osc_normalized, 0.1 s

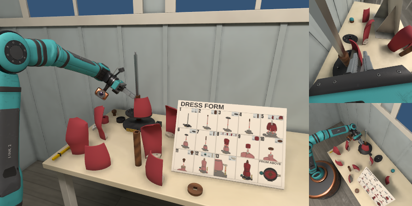R 640 -437 201, -28 -77 -58, -96 16 24, 17. Base. Camera -428 -456 582, 92 -9 -37, -10 -99 -2

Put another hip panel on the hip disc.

[-0.056, 0.047, 0.031, 0.007, -0.052, -0.141, 0.70, 0.000, 0.000, 0.000]
